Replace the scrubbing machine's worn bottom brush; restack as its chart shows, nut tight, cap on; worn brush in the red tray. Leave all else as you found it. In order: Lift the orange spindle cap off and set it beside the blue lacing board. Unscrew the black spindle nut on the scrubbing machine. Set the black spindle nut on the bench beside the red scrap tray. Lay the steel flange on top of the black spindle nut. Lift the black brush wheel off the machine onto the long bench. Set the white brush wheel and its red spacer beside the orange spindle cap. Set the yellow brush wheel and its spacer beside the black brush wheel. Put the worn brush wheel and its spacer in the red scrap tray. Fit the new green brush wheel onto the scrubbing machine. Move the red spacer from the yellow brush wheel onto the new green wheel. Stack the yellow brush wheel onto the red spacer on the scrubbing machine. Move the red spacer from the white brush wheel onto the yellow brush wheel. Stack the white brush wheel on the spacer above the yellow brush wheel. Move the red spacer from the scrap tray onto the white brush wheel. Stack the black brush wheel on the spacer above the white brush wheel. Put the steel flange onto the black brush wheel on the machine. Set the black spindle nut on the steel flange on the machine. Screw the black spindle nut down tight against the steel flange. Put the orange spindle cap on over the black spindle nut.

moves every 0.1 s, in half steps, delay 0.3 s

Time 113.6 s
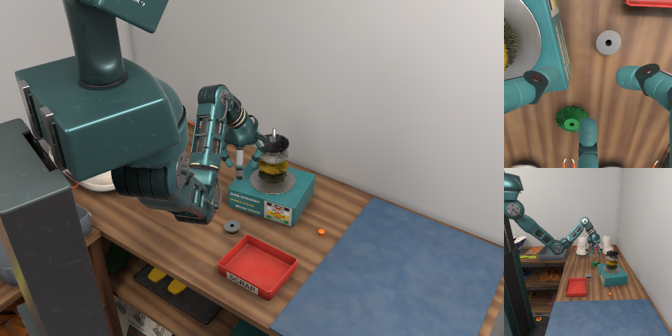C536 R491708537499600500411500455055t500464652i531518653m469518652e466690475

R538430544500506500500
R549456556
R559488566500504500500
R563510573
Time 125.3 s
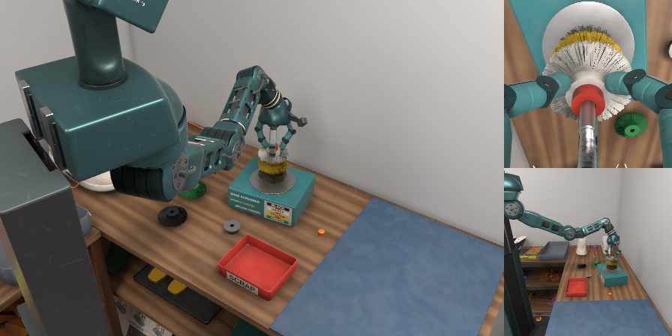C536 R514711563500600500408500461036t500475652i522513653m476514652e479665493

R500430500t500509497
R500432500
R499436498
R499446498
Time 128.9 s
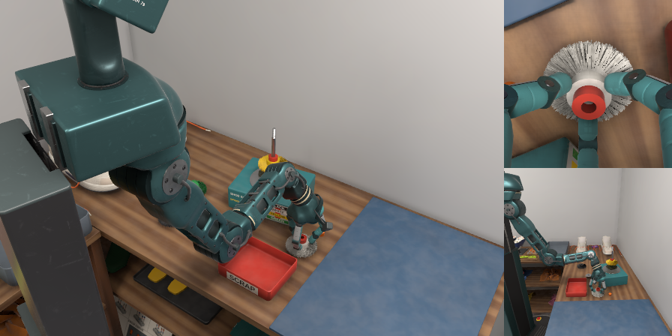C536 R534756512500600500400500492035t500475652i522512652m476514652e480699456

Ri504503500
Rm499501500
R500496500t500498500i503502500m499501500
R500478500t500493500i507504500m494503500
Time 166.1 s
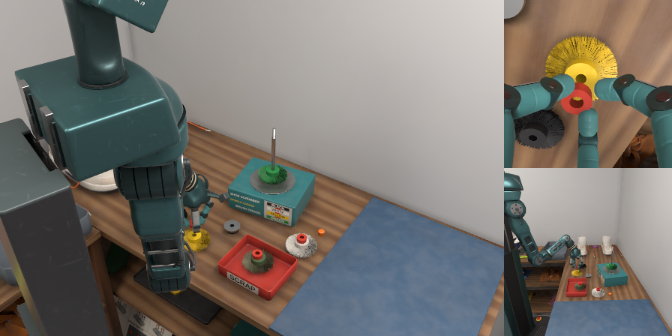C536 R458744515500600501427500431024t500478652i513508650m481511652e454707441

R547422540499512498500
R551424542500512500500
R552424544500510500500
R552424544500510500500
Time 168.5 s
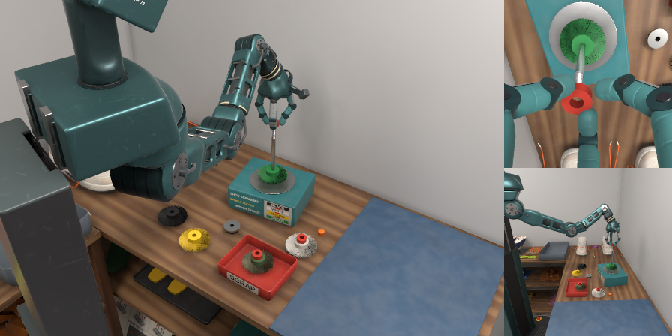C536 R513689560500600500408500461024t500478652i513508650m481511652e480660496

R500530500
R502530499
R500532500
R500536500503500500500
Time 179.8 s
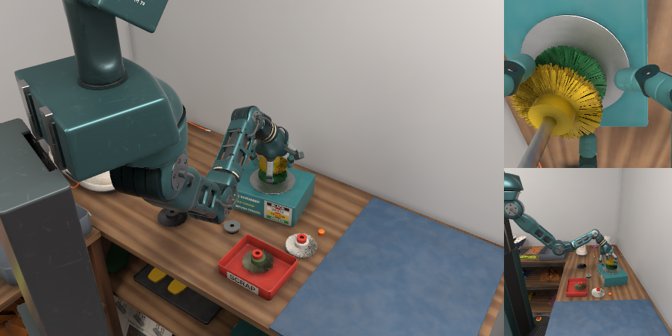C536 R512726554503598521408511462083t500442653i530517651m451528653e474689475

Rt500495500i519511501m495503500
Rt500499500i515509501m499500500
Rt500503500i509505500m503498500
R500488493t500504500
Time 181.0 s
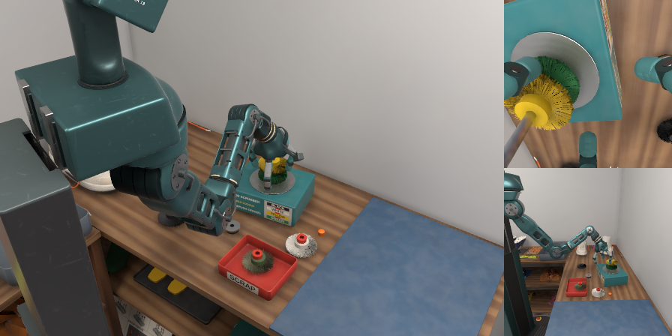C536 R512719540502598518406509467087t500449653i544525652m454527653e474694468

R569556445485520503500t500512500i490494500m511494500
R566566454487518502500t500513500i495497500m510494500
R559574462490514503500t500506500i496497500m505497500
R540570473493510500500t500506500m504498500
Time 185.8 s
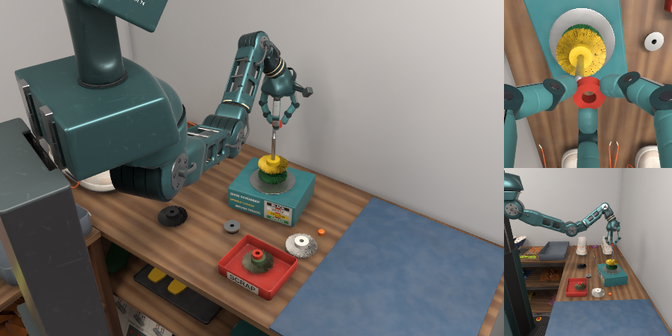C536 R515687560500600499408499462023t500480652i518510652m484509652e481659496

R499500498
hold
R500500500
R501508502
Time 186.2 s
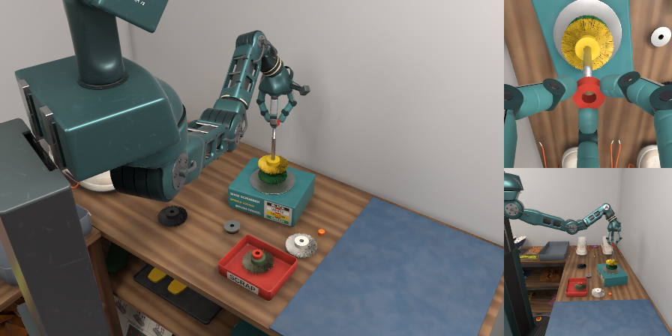C536 R514688563500600500408500461023t500480652i518510652m484509652e480655498

R502516503
R500522503
R498524501
R500526500
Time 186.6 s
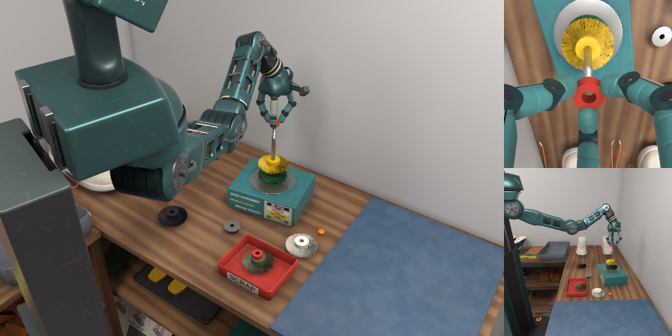C536 R514689563500600500408500461023t500480652i518510652m484509652e480656498

R500528500
R500528500
R500526500
R502528499
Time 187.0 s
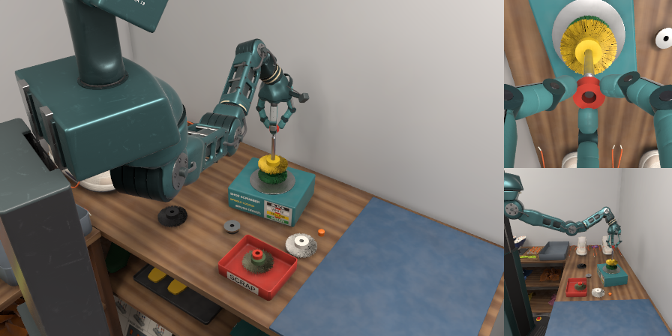C536 R514694563500600500408500461023t500480652i518510652m484509652e479658497

R502532499
R500542500
R500554500
R500560500
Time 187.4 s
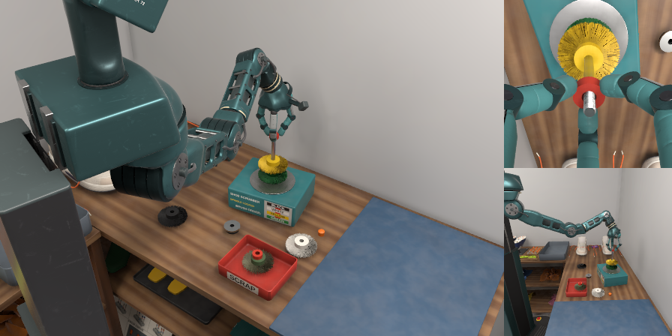C536 R514700563500600500408500461023t500480652i518510652m484509652e479660496

R500558500
R500544500
R500528500t500503499i495496498m505497498
R500514500t500501500i498498499m502499499
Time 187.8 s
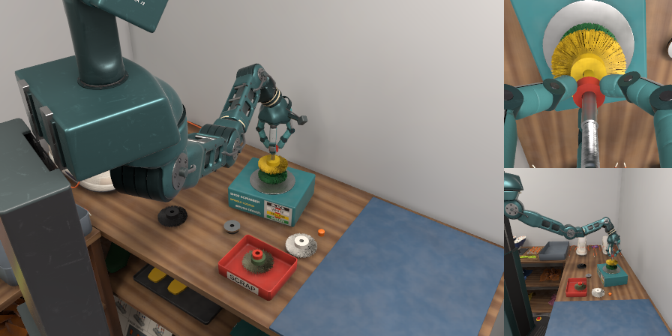C536 R514712563500600500408500461023t500480652i518510652m484509652e479664494

R500506500t500499500i501500500m499500500
hold
R500502500t500498500i502501500m499501500
Rt500498500i502501500m498501500
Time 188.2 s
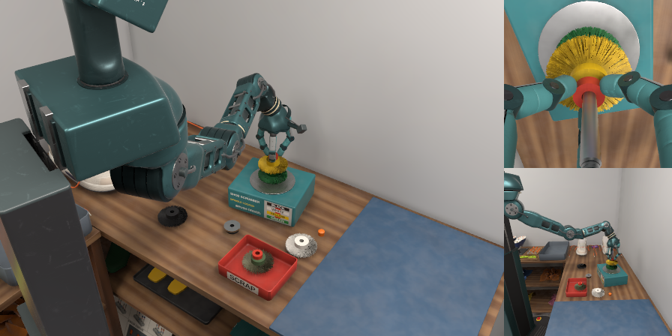C536 R514717563500600500408500461023t500480652i518510652m483510652e478665493

Rt500496500i503502500m497502500
Rm496503500
hold
R500492500t500497500i503501500m496502500
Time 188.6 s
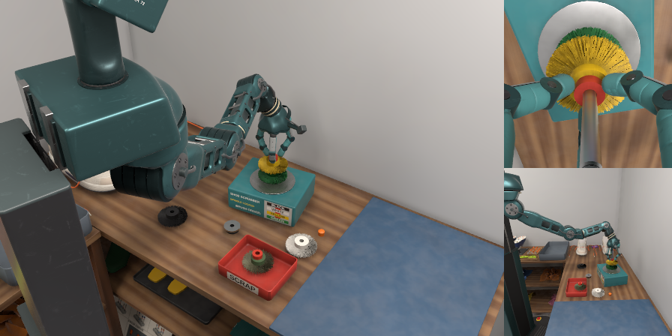C536 R514718563500600500408500461029t500477652i520512652m481511653e478665493

R500470500t500492500i507504500m492504500
R500442500t500491500i508505500m492505500
R499416498500502500500
R499398498
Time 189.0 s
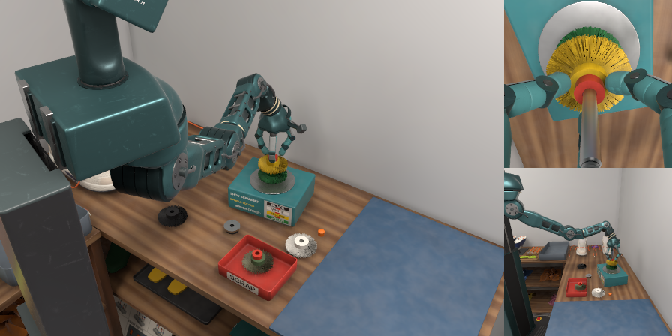C536 R514717563500600500408500461037t500473652i523513652m477513653e478665493

R500390500
R502400496
R507424482
R517452463500502500500
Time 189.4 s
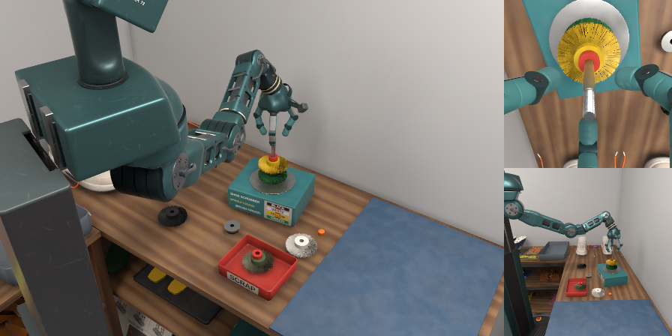C536 R514698563500600500408500461053t500465652i530518652m470517653e479661495

R529480434500506500500
R536504414498508501500
R539528407498510501500
R537548411498512501500
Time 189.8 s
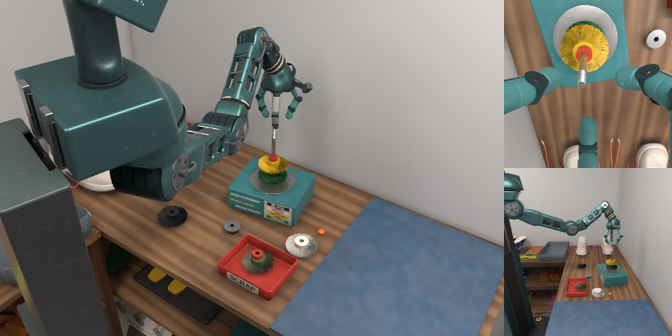C536 R516683558500600501407501462054t500465652i531518652m470518653e481657497

R532568422498512501500
R527582435498512501500
R521592445499514498500
R519596451499514498500
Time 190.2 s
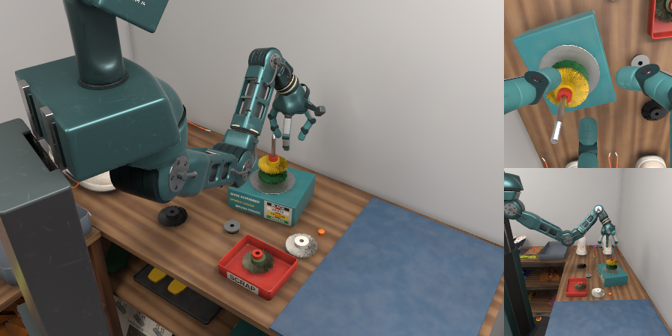C536 R523690538500600501405500470054t500465652i531518652m470518653e485672487

R520596453500512500500
R520596453500512500500
R519596451500512500500
R518596454500512500500
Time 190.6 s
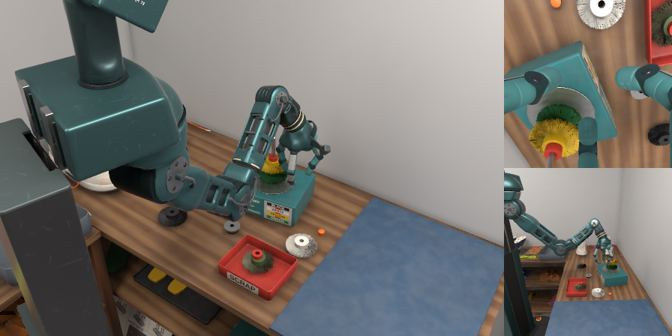C536 R528710526500600500402500479054t500465652i531518652m470518653e484685474

R518600460500512500500
R514596468499510498500
R507580480
R501556492
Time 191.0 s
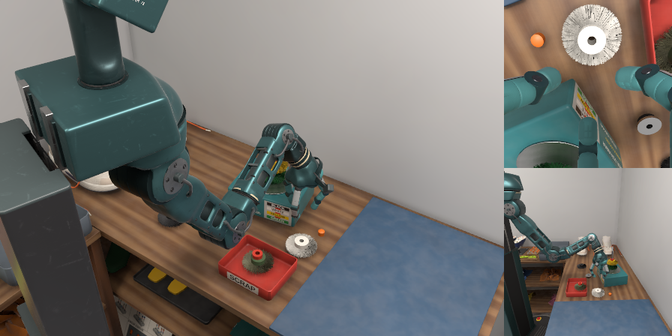C536 R532731516499600500401499488054t500465652i531518652m470518653e482695462

R499528498
R500508500
hold
hold
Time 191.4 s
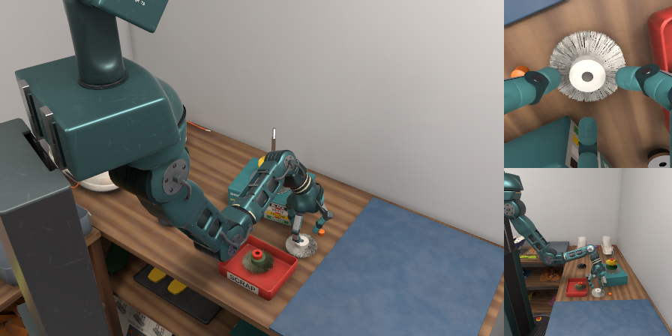C536 R533746512500600500400500492054t500465652i531518652m470518653e480699457

R500518500
R501538502
R500542500
R500530500t500502500i498499500m503498500
R500518500t500504500i496498500m505497500
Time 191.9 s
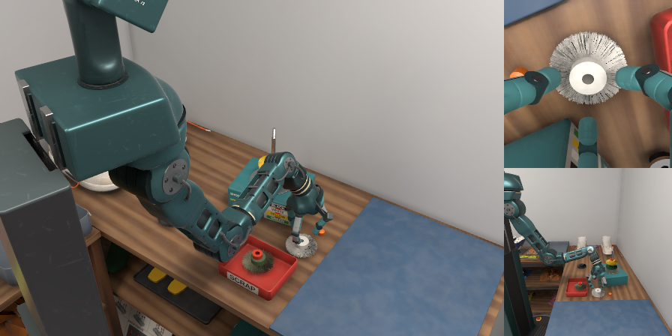C536 R533748512500600500400500491054t500465652i531518652m470518653e479699456

R500508500i496498500
Rt500504500i496498500m505497500
Rt500504500i496498500m505497500
Rt500504500i496498500m505497500
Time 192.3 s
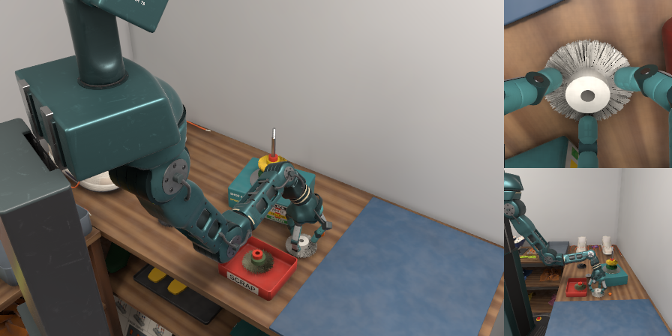C536 R533756512500600500400500491049t500467652i529517652m472516653e479699456

Rt500504501i496498500m505497500
Rt500504500i496498500m505497499
Rt500501500i499499500m502499499
R500496500t500503498i495497498m506497497
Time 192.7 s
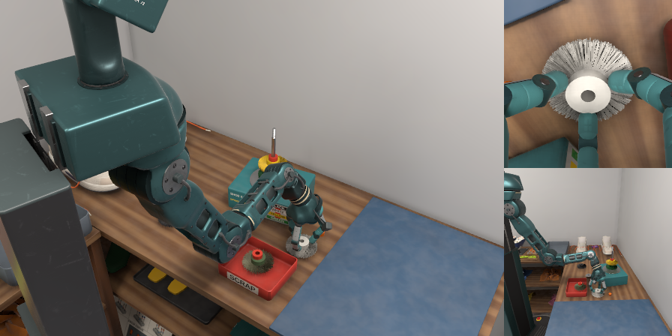C536 R533756512500600500400500491038t500472652i524514652m477513653e479699456

R500476500t500507497i491495496m510494495
R500450503501498502500t500509497i488493495m512493495
R498422507500496500500t500507498i491495496m509495496
R495402511500494500500t500505498m508495497
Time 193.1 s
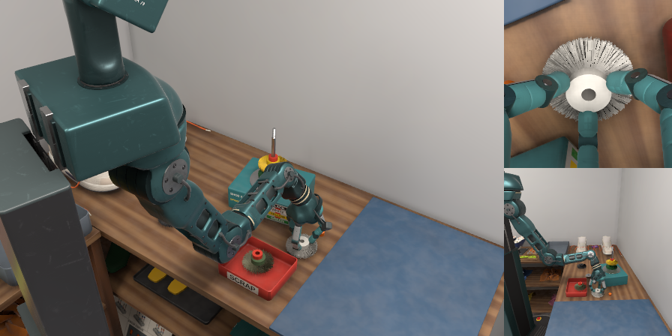C536 R533755512500600500400500491035t500474652i523513653m479512652e479699456

R490396520500492500500t500506497m509495496
R489396528498490501500t500507497i490494495m510494495
R486400538498490501500t500508497i489494495m511494495
R484402542500490500500
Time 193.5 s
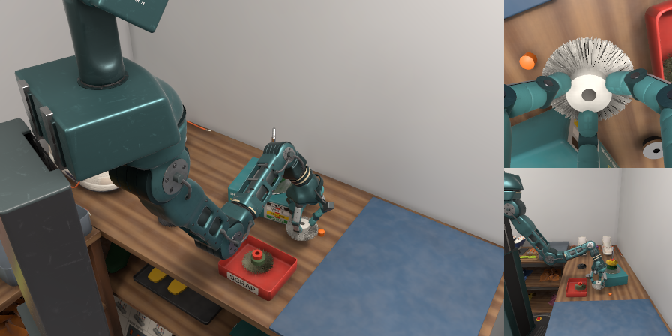C536 R533737514500600501401500488034t500474652i522513652m480512652e480698458

R482402543500490500500
R482402543498490501500
R482402546498490501500
R482404546500490500500
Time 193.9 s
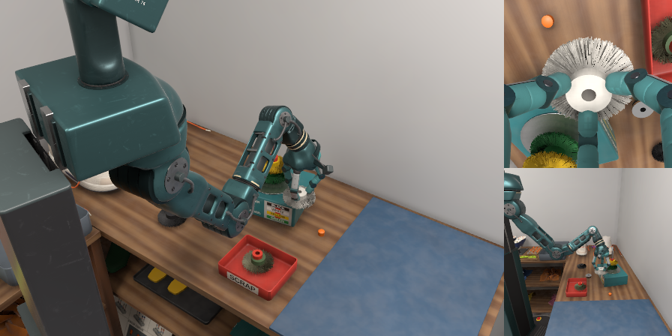C536 R530715522500600500402501480033t500475652i522513652m480512652e483691467

R482406546501490502500
R479410550501488502500
R475428563500488500500
R470454577500490500500
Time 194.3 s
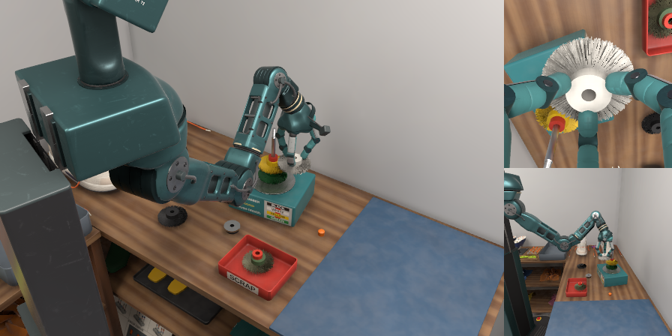C536 R526694532500600500404500473033t500475652i522513652m480512652e486679480

R463486589500492500500
R461510593500492500500
R466516579502494499500
R477514557503496500500
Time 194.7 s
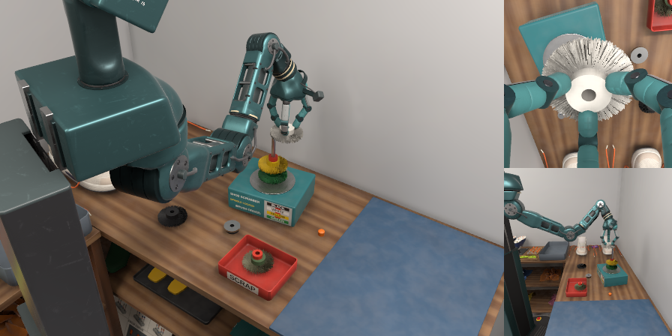C536 R521681545500600500406500466033t500475652i522513652m480512652e485665491

R490508530
hold
Rt500506498i491494497m509495497
R499500498502500499500t500505498i493495497m507496497
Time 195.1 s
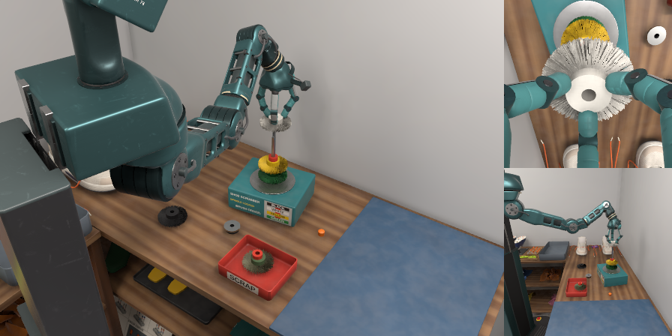C536 R514684562499600499408499461033t500475652i522513652m480512652e480654498

hold
hold
R498510501
R500522503
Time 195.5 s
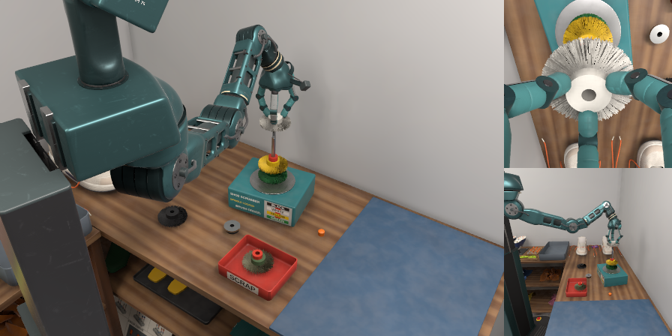C536 R514684563500600500408500461034t500474652i523513652m480512652e480653498

R498528501
R500528500
R500528500
R500528500
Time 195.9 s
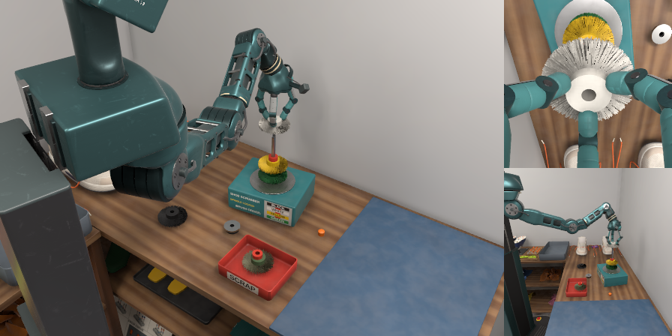C536 R514687563500600500408500461034t500474652i523513652m480512652e480654498

R500528500
R500530500
R500538500
R500548500
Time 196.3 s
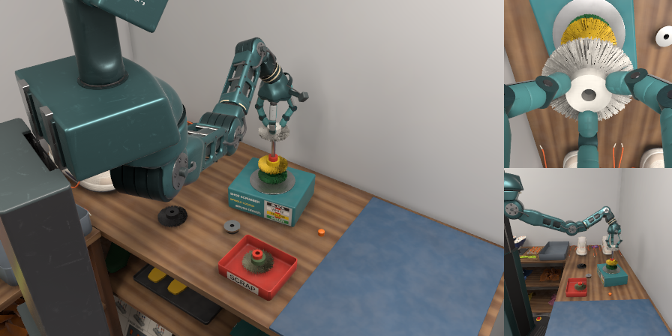C536 R514693563500600500408500461034t500474652i523513652m480512652e479657497

R500558500
R500558500
R500546500
R500528500t500504499i494496498m506497498
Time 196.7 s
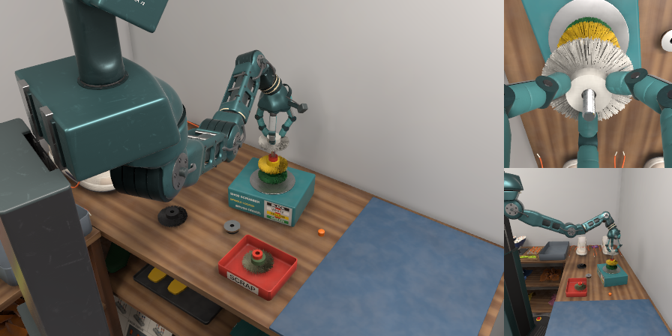C536 R513703563500600500408500461034t500474652i523513652m480512652e479661495

R500514500t500501499i498499499m502499499
Rt500499500i501500500m499500500
Rt500499500i501501500m499501500
Rt500498500i501501500m498501500
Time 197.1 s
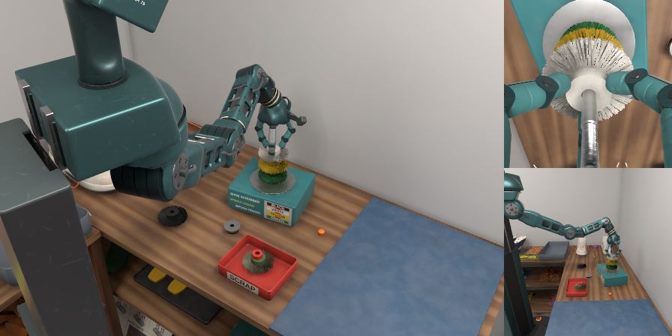C536 R514711563500600500408500461034t500474652i523513652m480512652e478664494

Rt500498500i502501500m498501500
Rt500496500i503502500m497502500
Rt500497500m495503500
hold
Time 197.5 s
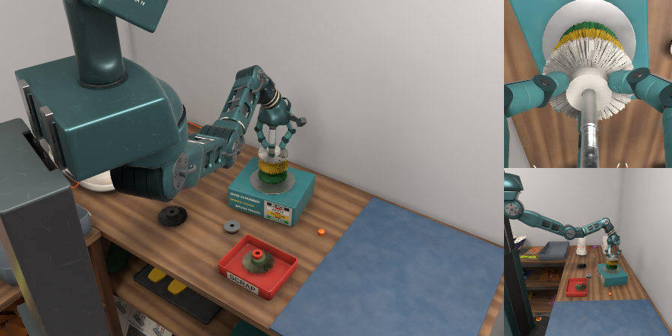C536 R513712563500600500408500461038t500472652i525514652m478513653e478664494

R500498500t500501501i498499500m501500500
R500478500t500501500i497498499m504497499
R500452500t500505499i493496498m509495498
R500424500t500501500i499500500m501500500
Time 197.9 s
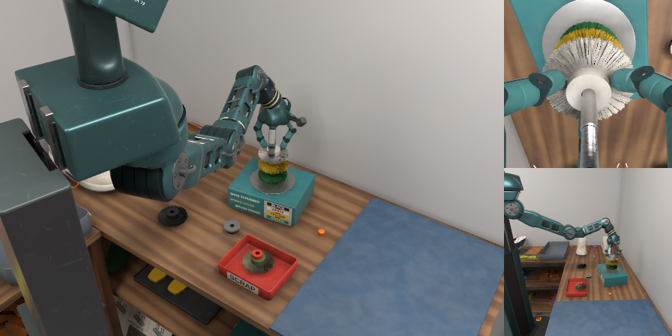C536 R513712563500600500408500461046t500469652i527516652m473515653e478664494

R500404497t500503499i497498499m503498499
R501400494t500500501i502501501m496502501
R499412488
R495440466
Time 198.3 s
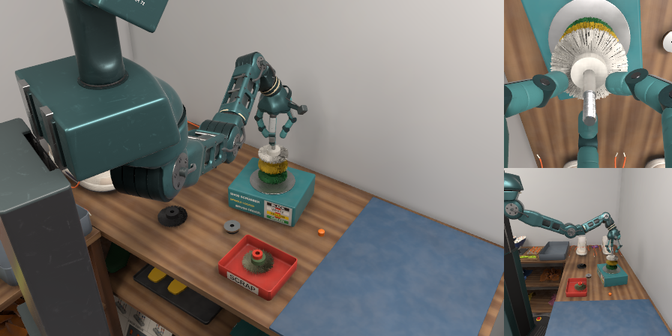C536 R513700564500600501408500461037t500472652i523513652m479512652e479661495

R491470440497502500500
R487498415497504500500
R487516401498504501500
R487536398498506501500
